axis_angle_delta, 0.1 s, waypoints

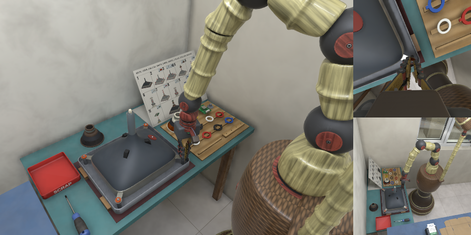R 451 20 69, 1 -1 -100, -51 -86 0, 8. Base. Camera 81 609 834, 45 -63 -63, -79 -61 5

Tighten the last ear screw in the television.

position: 0.2 0.3 0.0; rotation: 0.01 0.00 -1.00 31.5; gripper: 0.0
base: 0.1 0.0 0.0
